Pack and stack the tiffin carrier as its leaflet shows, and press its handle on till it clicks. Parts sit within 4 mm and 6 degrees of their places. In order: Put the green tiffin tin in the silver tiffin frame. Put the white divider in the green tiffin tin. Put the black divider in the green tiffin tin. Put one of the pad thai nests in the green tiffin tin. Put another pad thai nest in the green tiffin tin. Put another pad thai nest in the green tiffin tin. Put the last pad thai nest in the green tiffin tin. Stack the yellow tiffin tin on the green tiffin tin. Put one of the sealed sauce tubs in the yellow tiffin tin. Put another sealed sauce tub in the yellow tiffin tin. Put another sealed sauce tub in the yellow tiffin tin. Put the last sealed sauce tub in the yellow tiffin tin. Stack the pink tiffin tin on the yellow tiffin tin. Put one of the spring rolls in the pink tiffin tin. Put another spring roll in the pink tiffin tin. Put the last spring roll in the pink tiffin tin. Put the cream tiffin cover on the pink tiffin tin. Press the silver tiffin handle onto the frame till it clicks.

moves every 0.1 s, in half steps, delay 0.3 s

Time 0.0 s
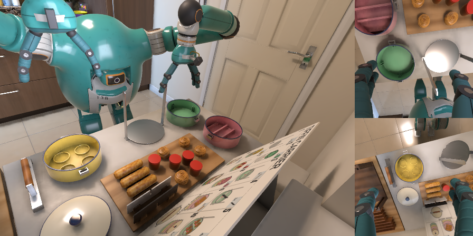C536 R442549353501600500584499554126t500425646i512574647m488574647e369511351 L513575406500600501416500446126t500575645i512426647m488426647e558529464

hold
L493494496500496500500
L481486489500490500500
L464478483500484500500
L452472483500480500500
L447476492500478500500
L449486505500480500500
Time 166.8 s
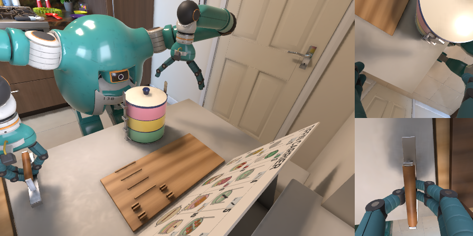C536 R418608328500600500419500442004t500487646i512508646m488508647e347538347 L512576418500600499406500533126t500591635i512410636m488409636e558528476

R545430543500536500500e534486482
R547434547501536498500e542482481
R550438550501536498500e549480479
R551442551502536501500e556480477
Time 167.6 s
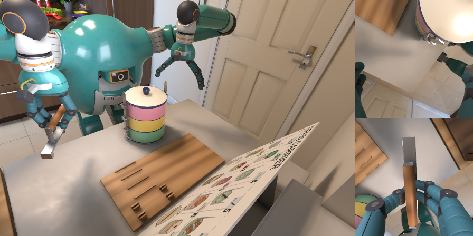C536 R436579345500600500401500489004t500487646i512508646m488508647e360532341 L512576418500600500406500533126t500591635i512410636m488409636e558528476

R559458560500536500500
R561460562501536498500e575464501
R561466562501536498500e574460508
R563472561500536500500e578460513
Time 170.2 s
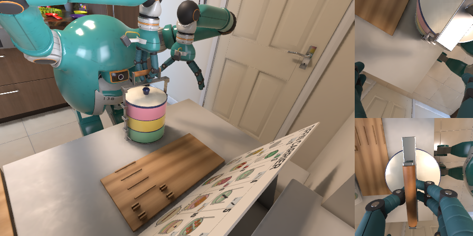C536 R483564394499600499434500575004t500487646i512508646m488508647e423510351 L512576418500600499406500533126t500591635i512410636m488409636e557527477

R500504500
R500510500
R500514500
R500512500
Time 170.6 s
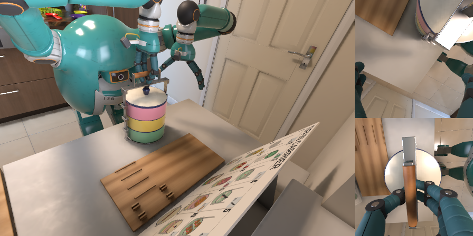C536 R483565394499600499434500575004t500487646i512508646m488508647e423510351 L512576418500600499406500533126t500591635i512410636m488409636e557527477

R500516500
R500522500
R500526500
R500530500
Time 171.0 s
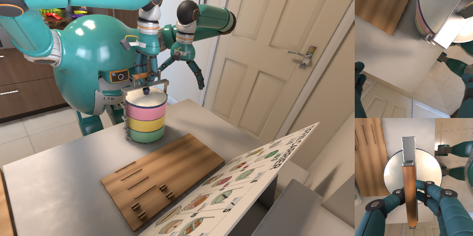C536 R483567394499600499434500575004t500487646i512508646m488508647e424510350 L512576418500600499406500533126t500591635i512410636m488409636e557527477

R501530498
hold
R501530498502500504500
hold
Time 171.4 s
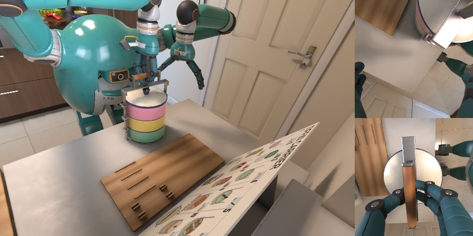C536 R483567394500600498434501575004t500487645i512508646m488508646e423511350 L512576418500600499406500533126t500591635i512410636m488409636e557527477

R501528498
R500522500
R500512500
R500506500
R500500500
R500496500
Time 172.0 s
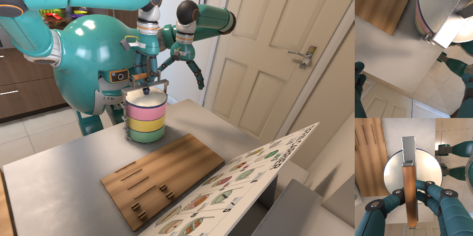C536 R483567394499600498434501575004t500487645i512508646m488508646e424511350 L512576418500600499406500533126t500591635i512410636m488409636e557527477

R500494500
R500492500
hold
hold
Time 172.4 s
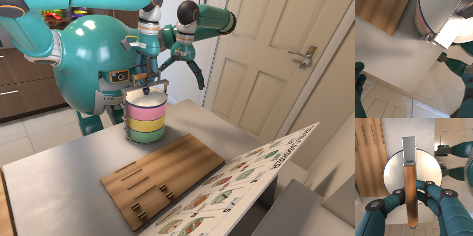C536 R483567394498600499434500575004t500487645i512508646m488508647e424511350 L512576418500600499406500533126t500591635i512410636m488409636e557527477

R500494500t500529482i500479488m500479487
Rt500513492i500494495m500494494
Rt500493499i500511500m500511499
Rt500486500i500517500m500517500
R499498502t500481503i500519503m500518503
Rt500489502
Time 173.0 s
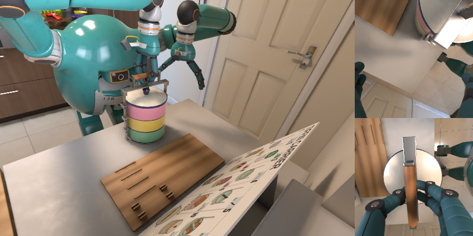C536 R483567394498600499434499575002t500488644i512507644m488509645e424511350 L513576418500600499406500533126t500591635i512410636m488409636e557527477

hold
R500500500
R500488500
R500474500
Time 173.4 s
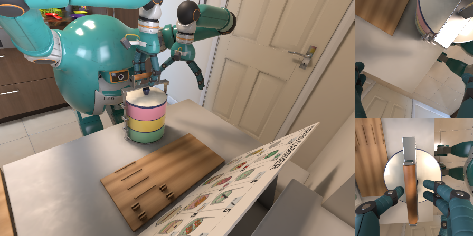C536 R483566394498600499434500575035t500473645i512525647m488525647e424510351 L512576418500600499406500533126t500591635i512410636m488409636e557527477

R500454500
R498436499e489472517
R491430492
R480434483
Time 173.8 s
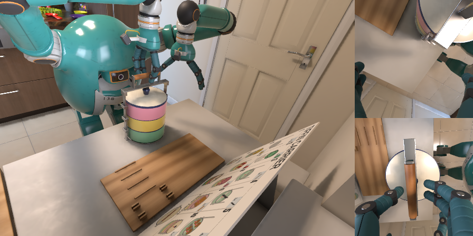C536 R483562394498600499434499575036t500473646i512526647m488526647e424510351 L512576418500600499406500533126t500591635i512410636m488409636e557527477

R466448469
R452462457
R442470451
R439472448
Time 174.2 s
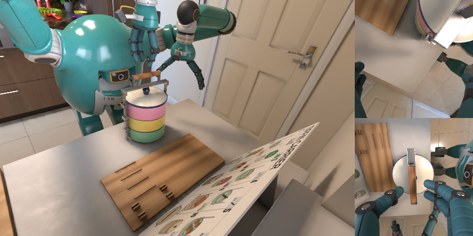C536 R480548392498600499434500575036t500473646i512526647m488526647e420505353 L512576418500600499406500533126t500591635i512410636m488409636e557527477

R450478457
R466486472
R483492486
hold
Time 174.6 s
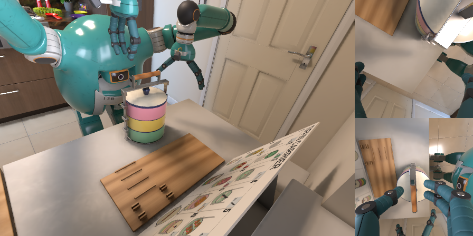C536 R468541381499600499434500575036t500473646i512526647m488526647e407505349 L512576418500600499406500533126t500591635i512410636m488409636e557527477

hold
hold
hold
hold
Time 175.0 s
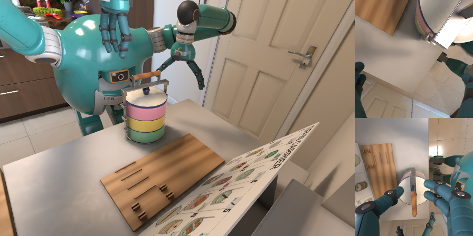C536 R465540379498600499434500575036t500473646i512526647m488526647e403506347 L512576418500600499406500533126t500591635i512410636m488409636e557527477

hold
hold
hold
hold
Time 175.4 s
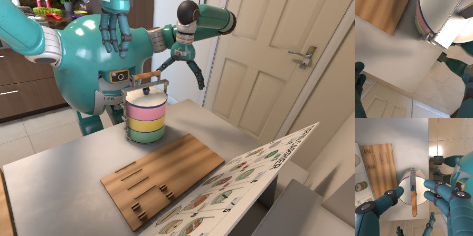C536 R465540379498600499434500575036t500473646i512526647m488526647e403506347 L512576418500600499406500533126t500591635i512410636m488409636e557527477

hold
hold
hold
hold
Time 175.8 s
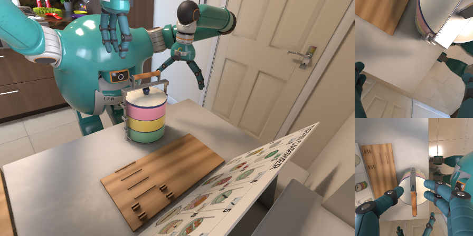C536 R465540379498600499434500575036t500473646i512526647m488526647e403506347 L512576418500600499406500533126t500591635i512410636m488409636e557527477

done
